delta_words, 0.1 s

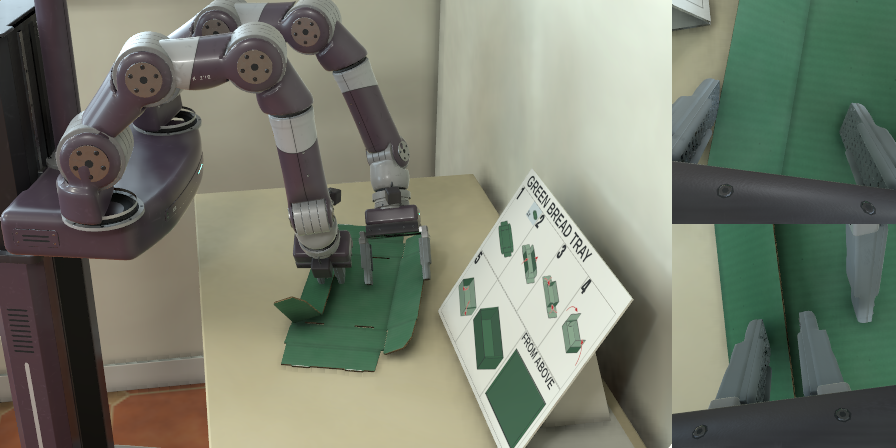R -21 942 1643, 13 82 56, 99 -7 -12, 25. L 98 951 1651, 6 81 -59, -98 16 13, 94. Base. Camera 980, -1 46 89, 100 1 0

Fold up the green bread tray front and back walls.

R right 6 down 4 tipright 1 close 1 L left 3 down 3 tipaway 0 B500500500
